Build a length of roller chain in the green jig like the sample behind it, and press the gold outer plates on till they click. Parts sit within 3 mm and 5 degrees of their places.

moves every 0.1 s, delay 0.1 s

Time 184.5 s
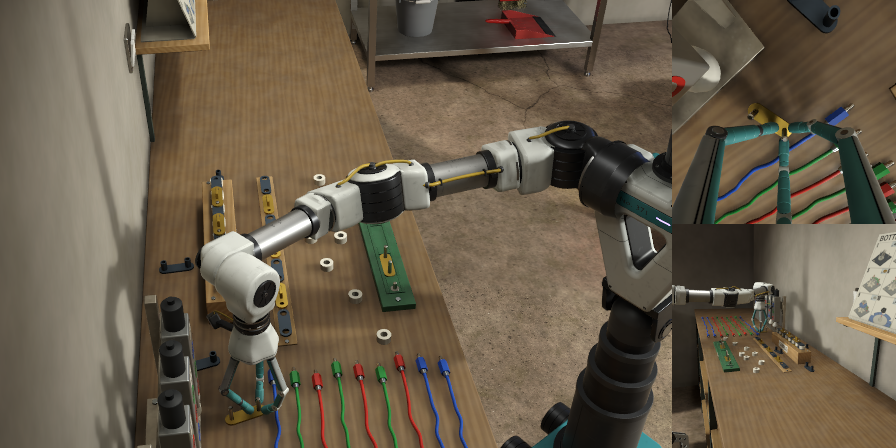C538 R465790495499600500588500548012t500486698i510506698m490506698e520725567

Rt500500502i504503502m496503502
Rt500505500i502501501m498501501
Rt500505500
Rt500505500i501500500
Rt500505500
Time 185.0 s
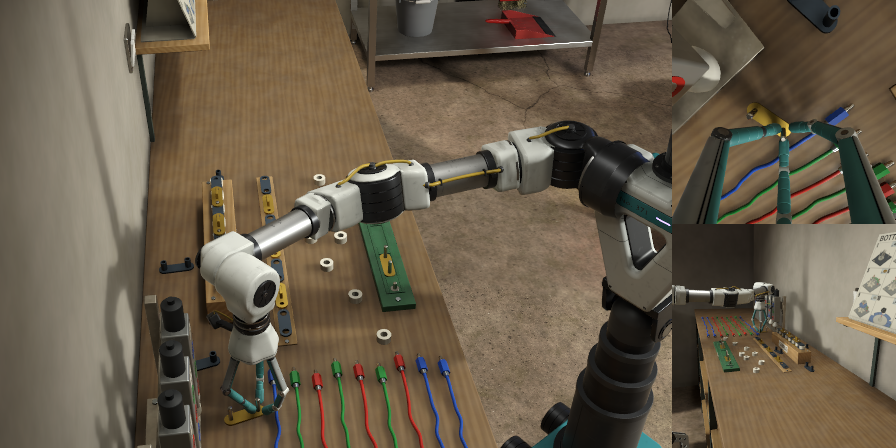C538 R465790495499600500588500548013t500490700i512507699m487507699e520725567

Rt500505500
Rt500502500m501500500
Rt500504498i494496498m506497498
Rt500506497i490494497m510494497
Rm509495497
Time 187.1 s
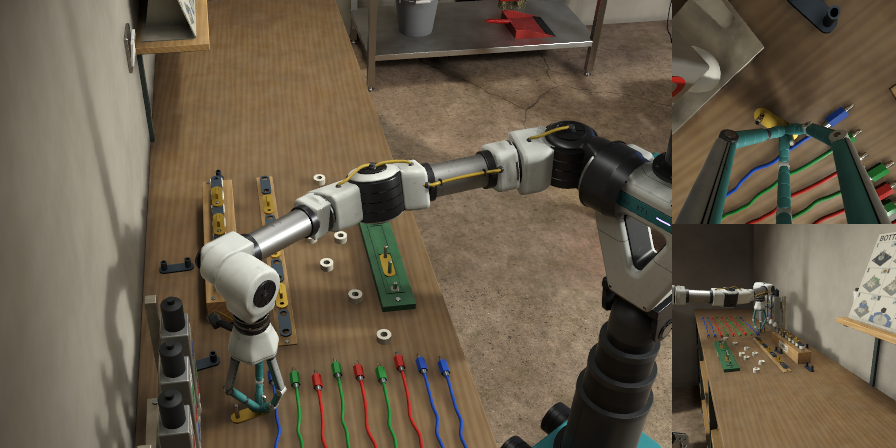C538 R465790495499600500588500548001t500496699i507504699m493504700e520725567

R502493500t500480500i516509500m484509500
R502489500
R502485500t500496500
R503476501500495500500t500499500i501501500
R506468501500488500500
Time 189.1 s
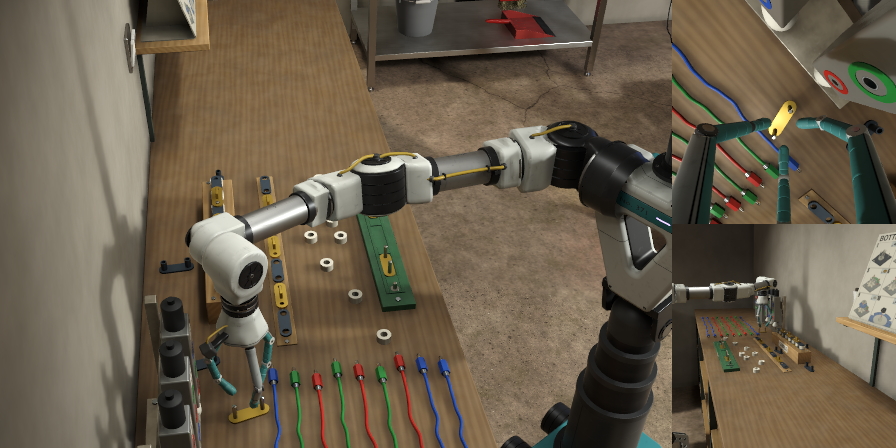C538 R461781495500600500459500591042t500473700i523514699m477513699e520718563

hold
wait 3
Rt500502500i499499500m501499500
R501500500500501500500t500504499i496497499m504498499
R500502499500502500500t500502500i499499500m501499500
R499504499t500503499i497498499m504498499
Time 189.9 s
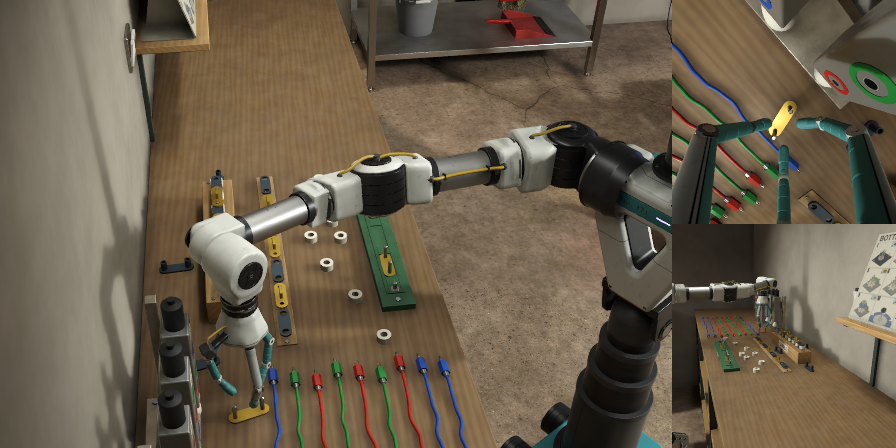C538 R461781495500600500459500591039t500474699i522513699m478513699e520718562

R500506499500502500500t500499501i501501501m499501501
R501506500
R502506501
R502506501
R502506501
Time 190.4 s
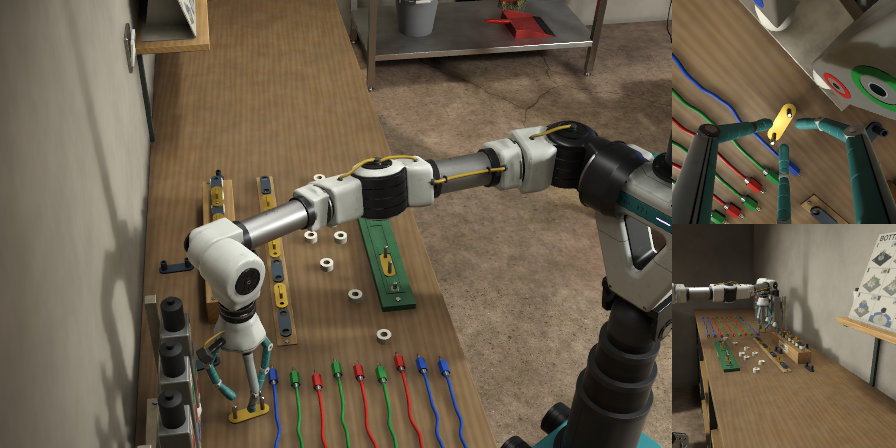C538 R460784494500600500461501592038t500475700i522513699m478513700e521719561

R502506501
R502506500
R502506500
R502506500
R502506500
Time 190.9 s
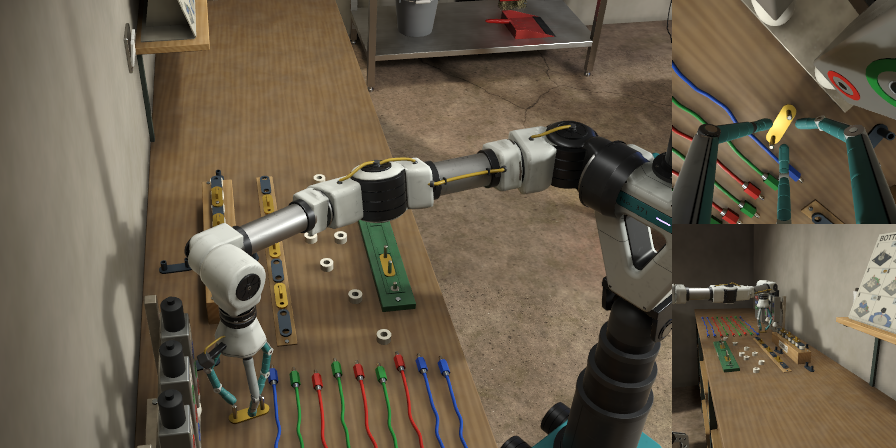C538 R460786495500600500461501592038t500475700i522513700m478513700e521720561

R502506501
R502506501
R502506501
R502506500
R502505500
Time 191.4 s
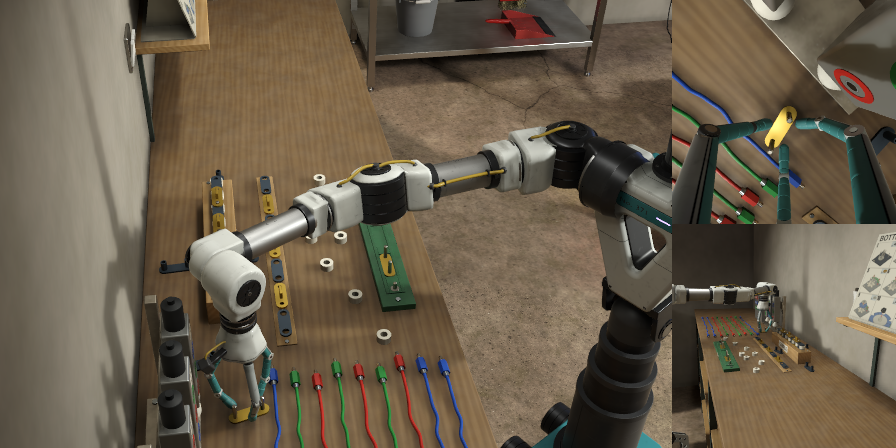C538 R460790495500600500461501592038t500475700i522513700m478513700e521722562

hold
hold
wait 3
R503500500
hold
hold
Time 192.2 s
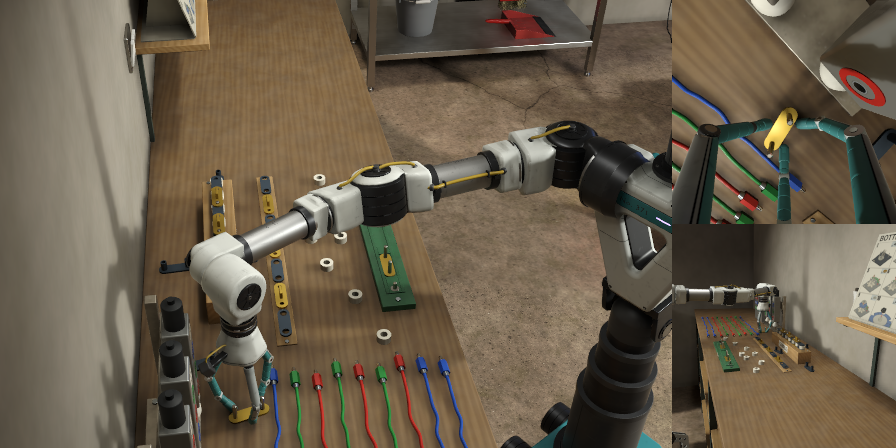C538 R460791495500600500461500592038t500475700i522513699m478513700e521723562

hold
Rt500506500i496498500m503497500
Ri496497500m504497500
Rt500506500i496497500
Rt500501499i496497500m504497500
Ri496497500m504497500
Ri495497500m505497500
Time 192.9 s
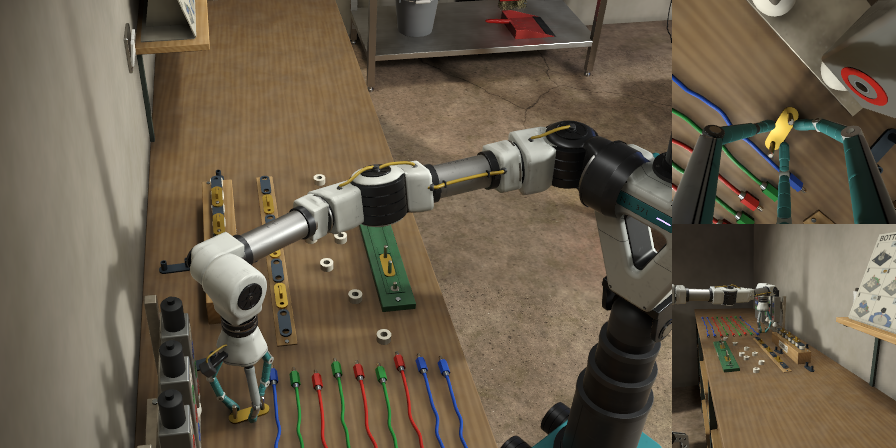C538 R461791494500600499461501592030t500479700i519511700m481511700e521723562

Ri495497500m505497500
Rt500499500i495497500m505497500
Ri495497499m505496499
Ri495496499m505496499
Ri495496499m505496499
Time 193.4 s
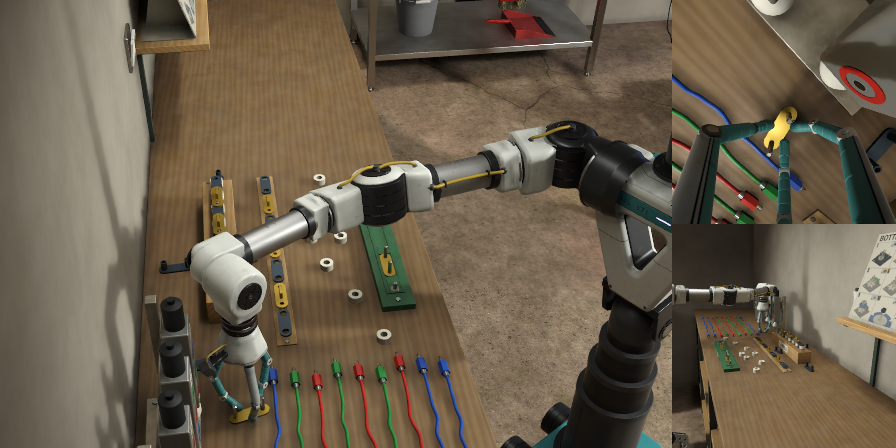C538 R460791495500600500461500592024t500477699i513508700m486509700e521723562

Ri496497500
Ri496497500m504497500
Ri496497500m504497500
Rt500501500i495496500m504497500
Ri495496499m505496499
Ri494496499m505496499
Rt500501500i494495499m505496500
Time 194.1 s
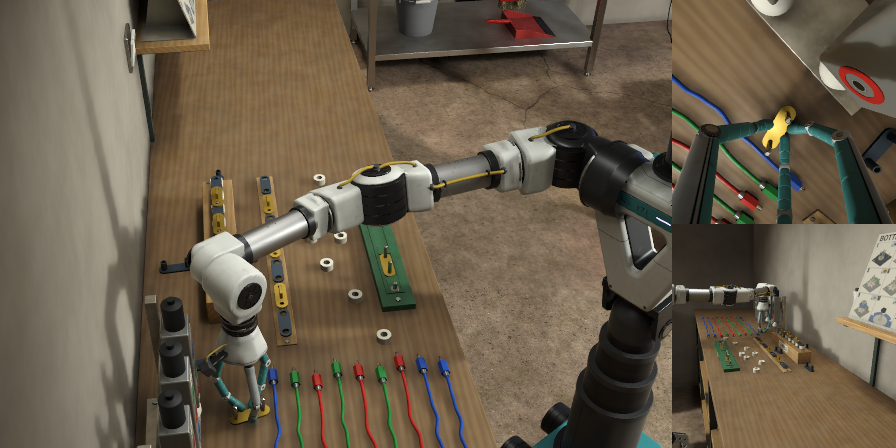C538 R460791495500600499461501592017t500476700i509506700m492506700e521723562

Rm500498500
Rt500505498i495495497m505495497
Rt500509497i492493495m508493495
Rt500509498i491493496m510493496
R503500500t500508499i490493496m510493496
R502496500t500509498i489492495m511492495
R503489500t500510497i488491494m512491494
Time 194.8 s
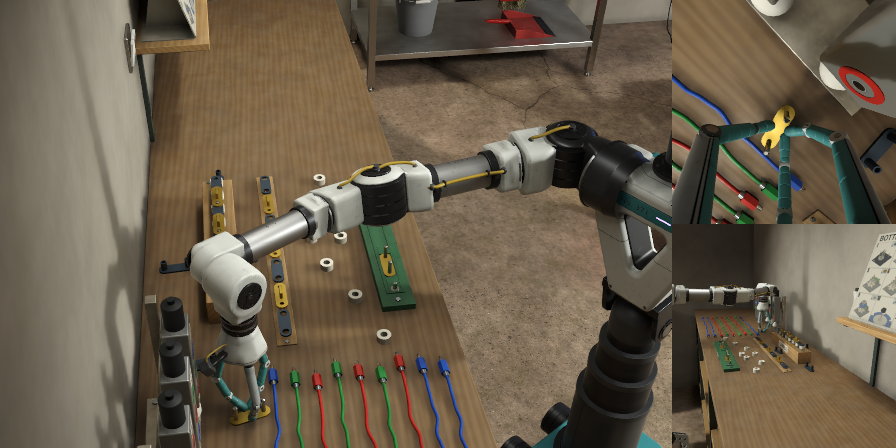C538 R460791495500600499461501592010t500479699i504504699m495504699e521723562

R503476501t500511497i487490493m514491493
R507467509500497501500t500512497i485490493m515490493
R516470527500492501500t500514496i484489492m516489492
R525479546500486500500
R532488561501482499500
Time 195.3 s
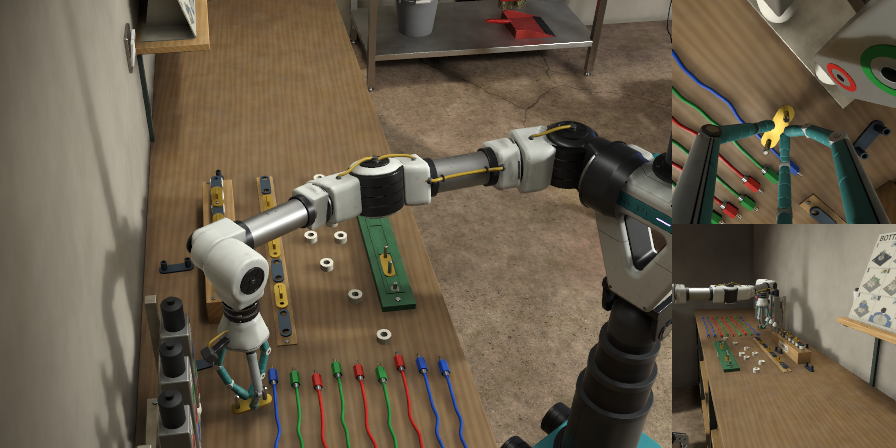C538 R462783497499600499458500591009t500478699i504504699m496504699e519720567

R535492567500479499500
R538494570500478499500
R539495571500477499500
R539495571501477499500
R539495570501477499500
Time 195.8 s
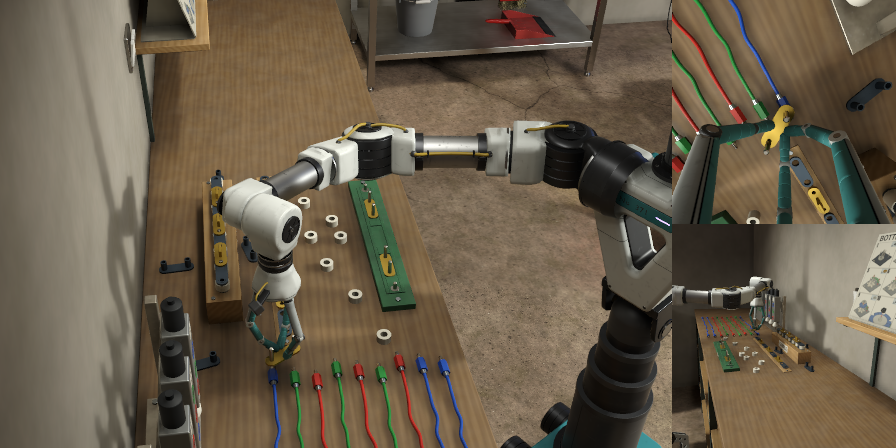C538 R475780524499600499434500576009t500478699i504504699m496504699e518723602

R538496570501478499500
R538496570500478499500
R538497571500478499500
R538497571500477499500
R538498571501477499500
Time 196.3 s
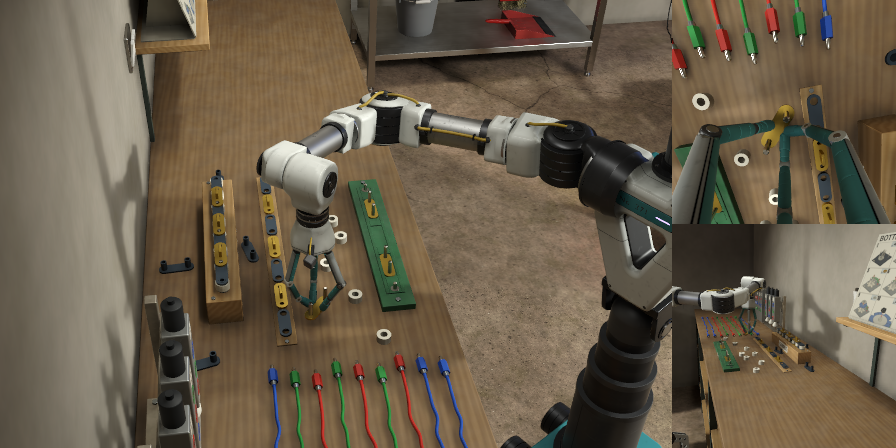C538 R489779551499600500416499554009t500478699i504504699m496504699e528722634

R538498570501478499500
R538500569501478499500
R538500569500478499500
R538501570500478499500
R537502570500478499500e571482550
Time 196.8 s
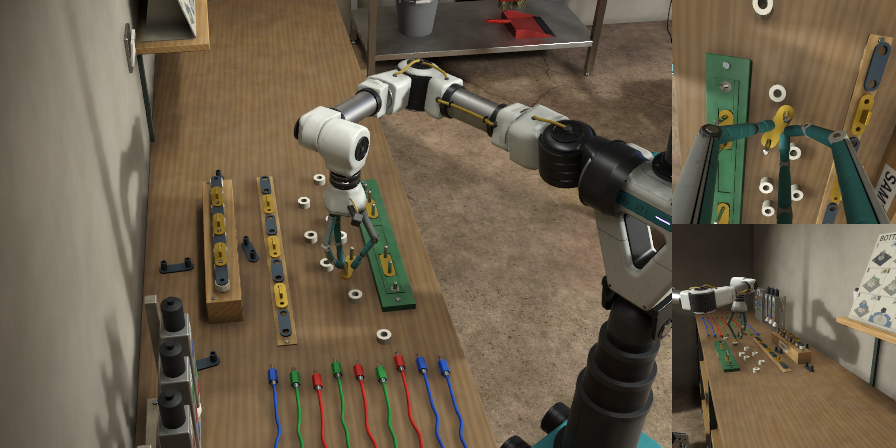C538 R505779583499600500402499521009t500478699i504504699m496504699e548717661

R537504568501478499500
R534507564501479500500
R528512550501484500500
R520516534500489499500
R511513517500494499500
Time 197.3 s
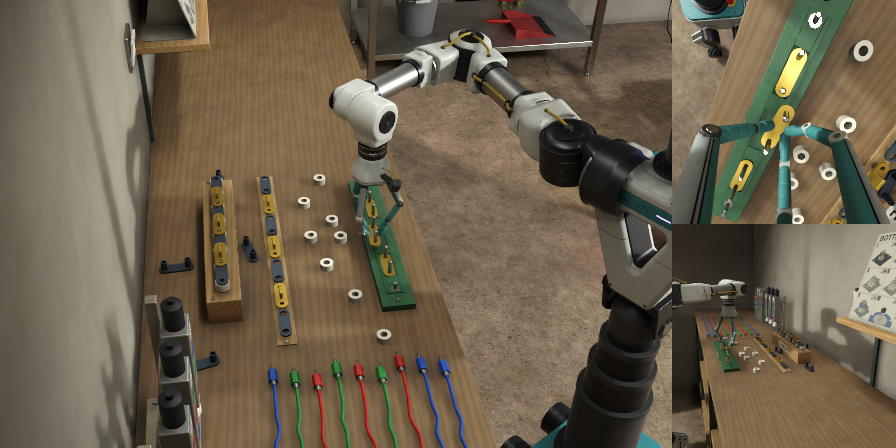C538 R519782611499600500400499491009t500478699i504504699m496504699e577710679

hold
R502501502
hold
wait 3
R500498499
hold
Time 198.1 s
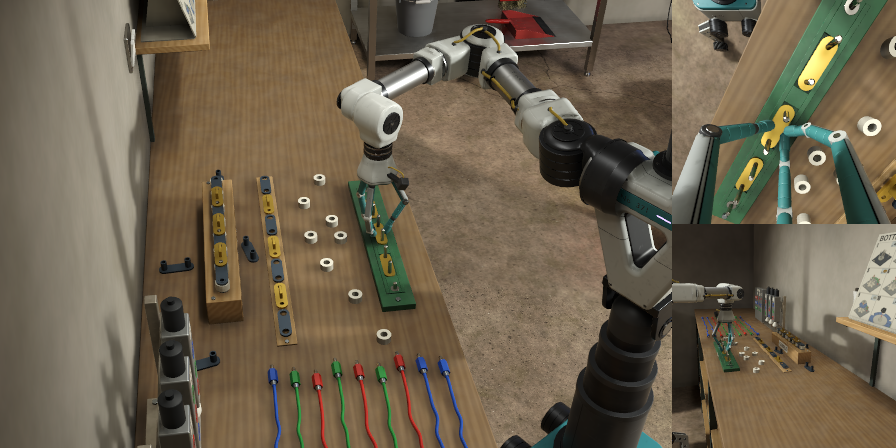C538 R522786615500600500401500486009t500478699i504504699m496504699e583709680

R500498499
hold
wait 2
R502500499
R502501499500499500500
R502502499
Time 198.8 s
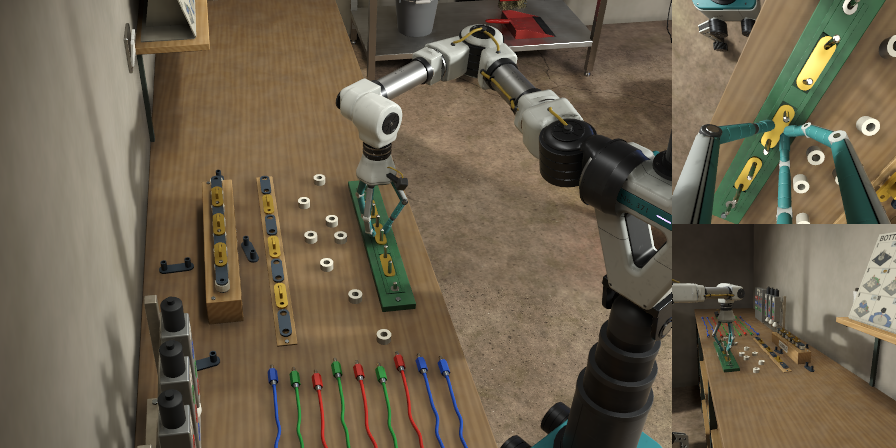C538 R521786615500600500401500486009t500478699i504504699m496504699e582709680

R501502500
hold
hold
R501499499
hold
hold
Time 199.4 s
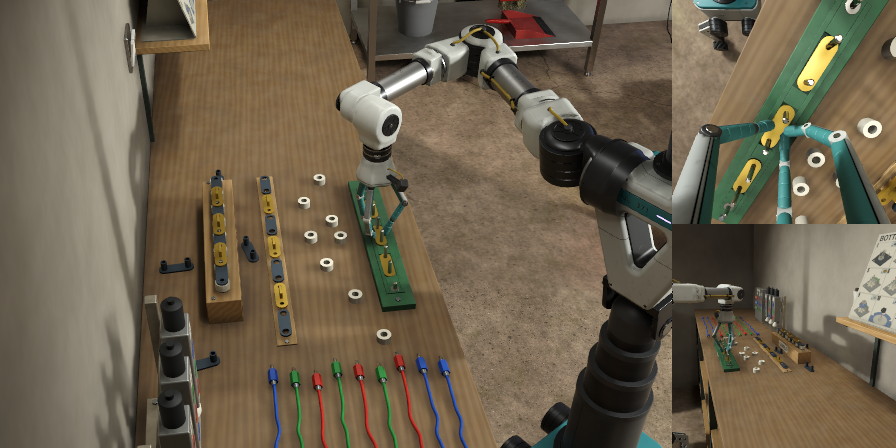C538 R521787615500600500401500485009t500478699i504504699m496504699e582709680

hold
hold
hold
R501499499
hold
hold
R501499500
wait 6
R502499500
hold
R501499501
hold
hold
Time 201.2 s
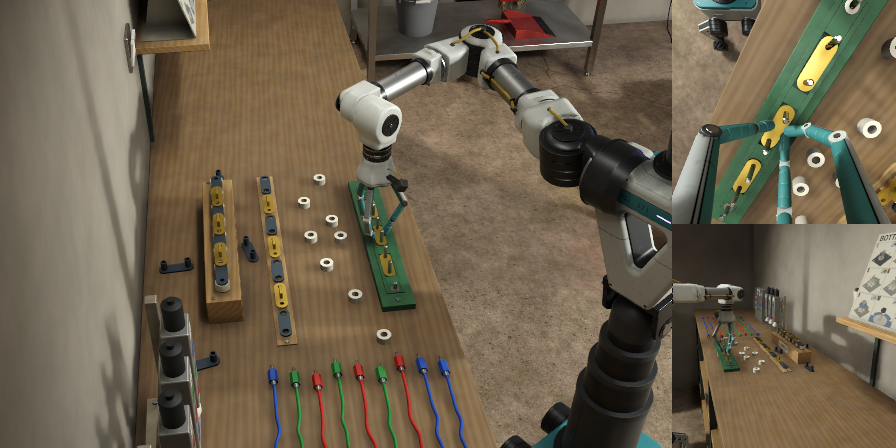C538 R521787615500600500401500485009t500478699i504504699m496504699e582709680

hold
Rt500513496
Rt500509497i493494495m507494495
Rt500501499i508503499m492503499
Rt500495501i518509501m482509501
Rt500494501i519509502m481509502
Rt500494501i514507501m486508501
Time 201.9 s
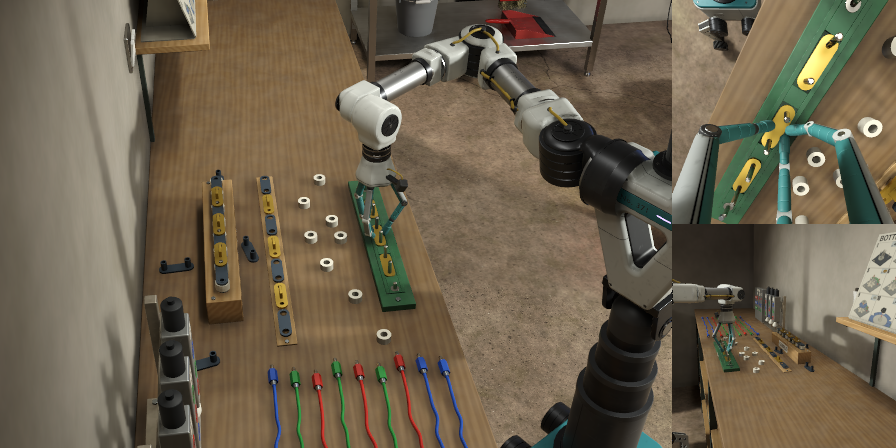C538 R521787615500600500401500485013t500479698i507505698m493505698e582709680

Ri508504500
Rm498501500
R502498499i501501500
R502495499i499500500m501500500
R502489499
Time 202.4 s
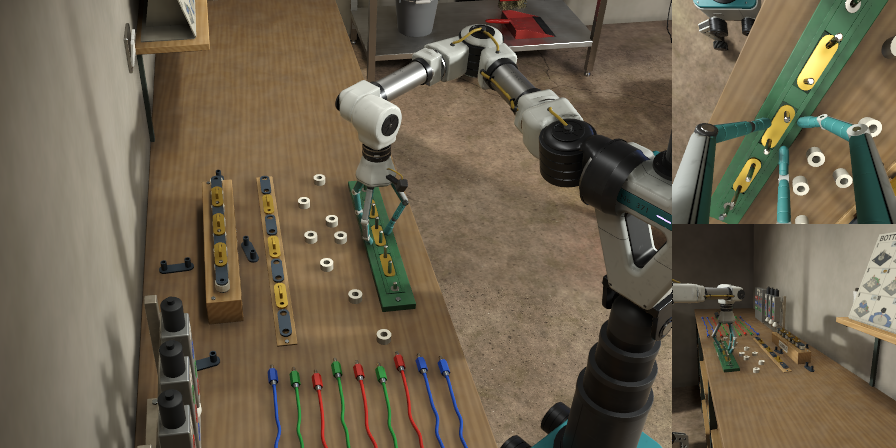C538 R521787615500600500401500485044t500472699i525514699m475514699e582709680

R501477500m501500500
R501466500500503500500e500503500
R498463498500516500500
R495467497500531500500
R491477495500546500500
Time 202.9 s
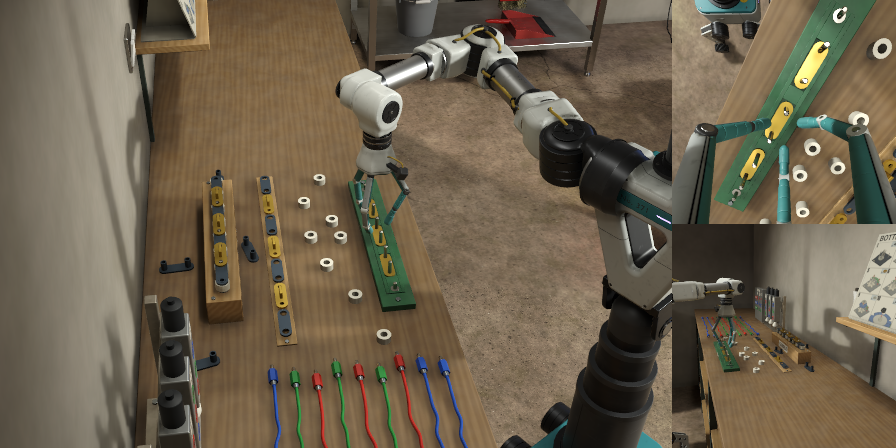C538 R521778615500600500401500489043t500472699i524514699m476514699e582709680

R490485495500554500500
R489490495500558500500e488500495
R489493495500560500500e488501495
R489494495500561500500e488502495
R489495494500561500500
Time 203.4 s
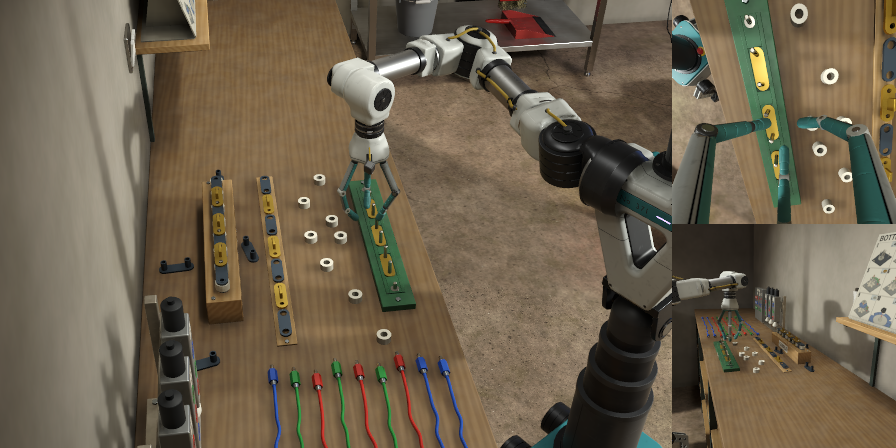C538 R517771613500600500414500552043t500472699i524514699m476514699e577708678

R489496494500560500500
R489497494501560501500
R489498494501560501500
R489498495501560500500e488504495
R489498495500559500500
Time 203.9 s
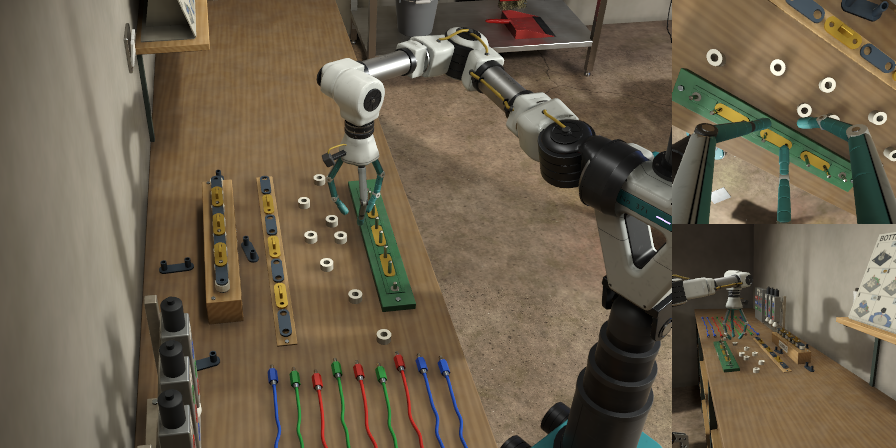C538 R511770611500600500493500600043t500472699i524514699m476514699e571708676

R489499495500557500500
R491499496500548501500
R494499496500537501500
R497498498500523501500
hold
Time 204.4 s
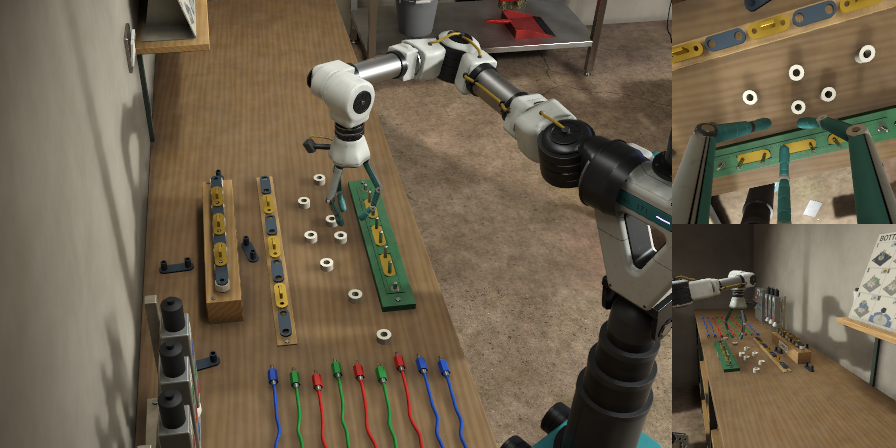C538 R506770609500600500563500578043t500472699i524514699m476514699e567709674

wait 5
R502499500
hold
hold
B499499503
B496495514
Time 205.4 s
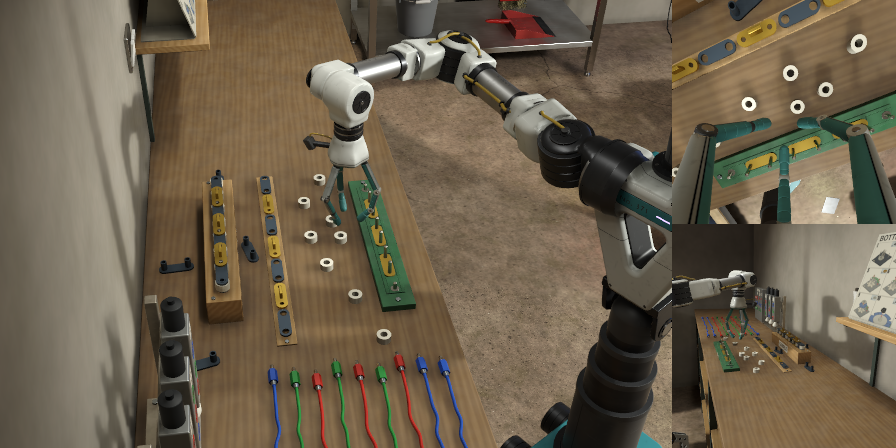C538 R506770609500600500570500571043t500472699i524514699m476514699e567709673

B493490528
R501499500 B489485543
B487480555
B484476565
B483474572
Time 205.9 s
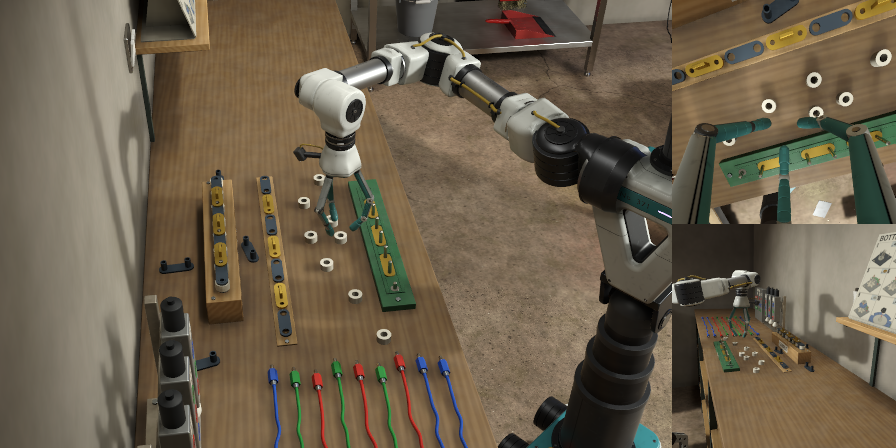C538 R501770598500600500561500579043t500472699i524514699m476514699e554709670

B482474575
B483474574
B484475571
B485477564
B487481554
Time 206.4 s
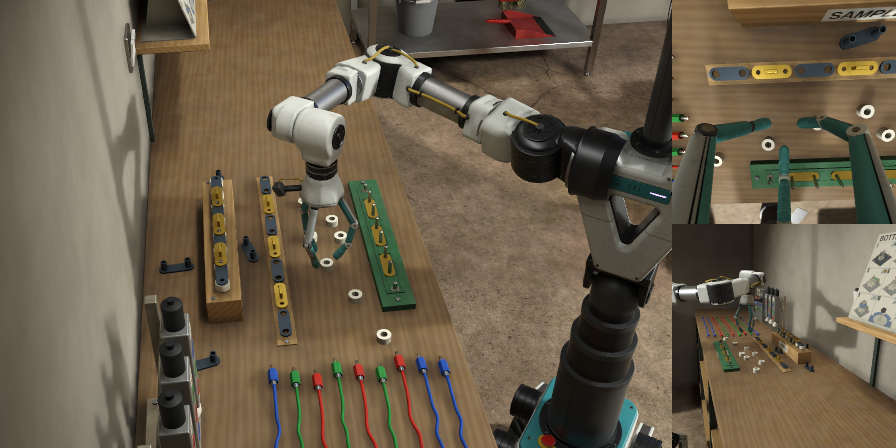C538 R492770573500600500538500592043t500472699i524514699m476514699e525709655

B490486542
B493491528
B497496513
hold
hold
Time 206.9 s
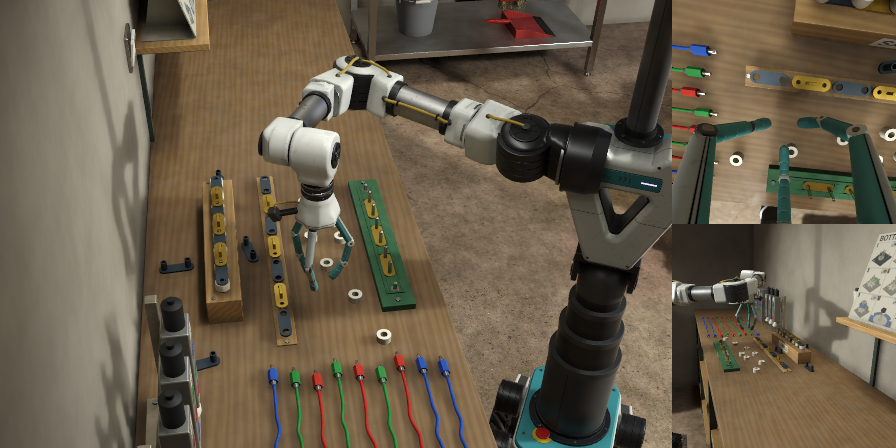C538 R491770559500600500526500597043t500472699i524514699m476514699e512709645

hold
hold
hold
R492499495500511500500
R482499488500524500500
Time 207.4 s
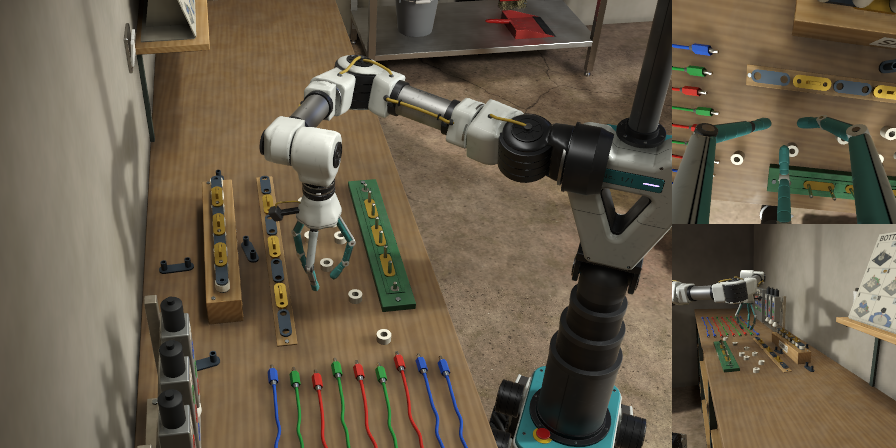C538 R492770559500600500526500597043t500472699i524514699m476514699e512709645

R469500480500541500500
R460502474500552500500
R455504471500559500500
R454506470500561500500
R453508469500562501500
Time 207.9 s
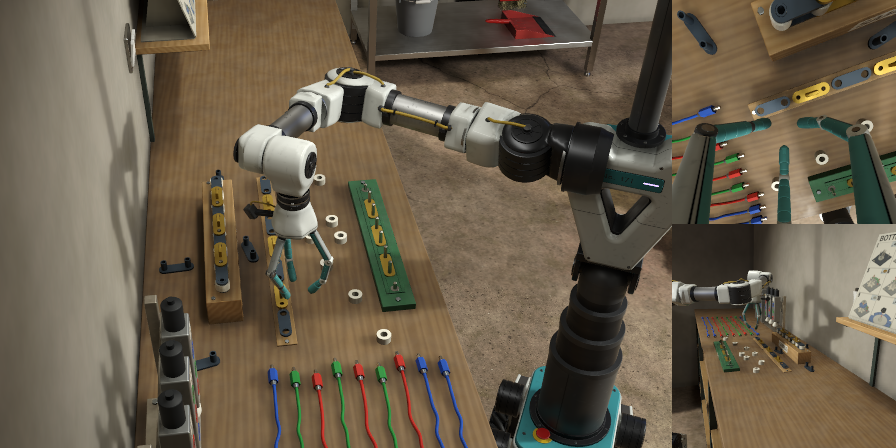C538 R479771551500600500573500569043t500472699i524514699m476514699e506712635

R453508469500562501500
R453509469500562501500
R453509469500562501500
R454510470500563501500e490514448
R454510470500563501500e492510445
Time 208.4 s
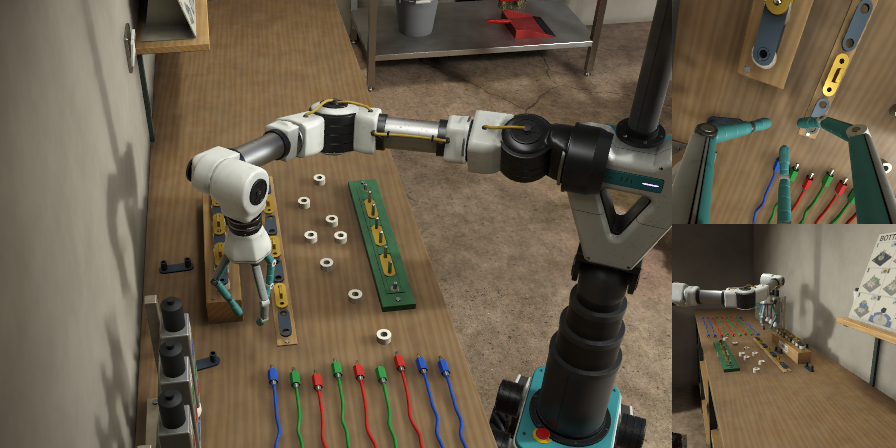C538 R459775538501600500599499487043t500472699i524514699m476514699e500720615

R454510470500562502500
R456511471501558502500
R464511476501549502500
R473510482500538501500
R484506490500523501500
